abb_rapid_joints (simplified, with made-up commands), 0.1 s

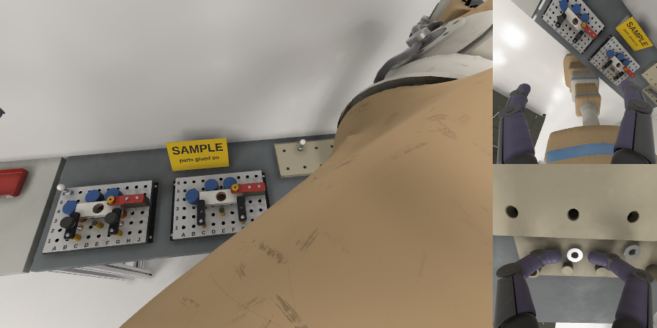R joints 30 79 -123 92 3 -12 -132, 37 -537 2, 0 0 -100, -68 -73 0, 33, tips 0 -25 130, 0 25 130. L joints 147 -9 -136 74 -50 68 -95, 402 77 527, 0 0 -100, 0 -100 0, 126, tips 0 75 146, 0 -74 147. Torso joints 671. Base. Head -49 60. Camera 57 -54 723, 33 -37 -87, -75 -66 0
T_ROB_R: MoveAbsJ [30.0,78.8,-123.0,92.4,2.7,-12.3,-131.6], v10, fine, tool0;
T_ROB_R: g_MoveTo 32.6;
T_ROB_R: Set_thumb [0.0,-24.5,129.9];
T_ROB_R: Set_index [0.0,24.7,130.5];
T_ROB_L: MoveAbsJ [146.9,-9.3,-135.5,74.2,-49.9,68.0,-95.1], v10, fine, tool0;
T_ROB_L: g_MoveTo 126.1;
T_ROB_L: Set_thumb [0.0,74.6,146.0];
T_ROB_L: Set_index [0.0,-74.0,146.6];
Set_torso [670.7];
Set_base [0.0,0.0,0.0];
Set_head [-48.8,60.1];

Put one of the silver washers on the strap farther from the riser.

T_ROB_R: g_MoveTo 25.3;
T_ROB_R: Set_thumb [0.0,-21.4,129.9];
T_ROB_R: Set_index [0.0,19.7,130.5];
